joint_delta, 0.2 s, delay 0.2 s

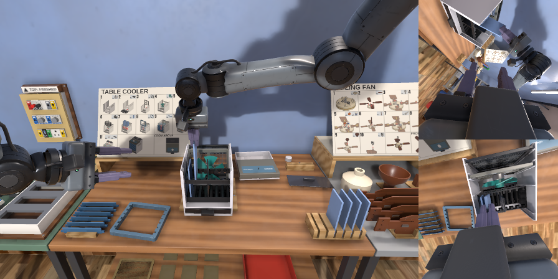R joints 26 -2 -45 67 -15 -83 93, 511 -2 262, 22 -15 -96, -58 -82 0, 4. L joints 16 54 -45 77 -49 41 114, 404 246 323, 14 -92 -35, 33 -29 90, 44. Torso joints 771. Base. Camera -100 330 608, 76 -48 -44, -55 -83 -3

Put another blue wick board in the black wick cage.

R530502379412535580571496 B500500500
